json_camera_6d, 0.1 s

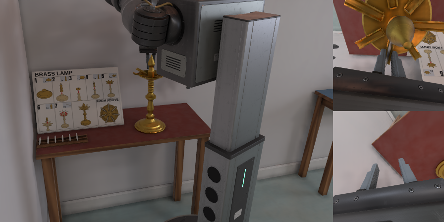R 124 -150 1831, -19 74 65, -15 63 -76, 46. L -78 -221 1632, -4 89 45, -99 2 -13, 14. Base. Camera 1496, 4 -91 -42
{"right": {"position": [0.124, -0.150, 1.831], "rotation": [0.970, 0.242, 0.005, -0.153, 0.630, -0.761], "gripper": 0.046}, "left": {"position": [-0.078, -0.221, 1.632], "rotation": [0.121, 0.451, -0.884, -0.992, 0.020, -0.125], "gripper": 0.014}, "base": [0.000, 0.000, 0.000]}

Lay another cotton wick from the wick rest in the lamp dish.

{"right": {"position": [0.124, -0.150, 1.831], "rotation": [0.970, 0.242, 0.005, -0.153, 0.630, -0.761], "gripper": 0.046}, "left": {"position": [-0.086, -0.249, 1.615], "rotation": [0.035, 0.455, -0.890, -0.998, -0.027, -0.053], "gripper": 0.014}, "base": [0.000, 0.000, 0.000]}
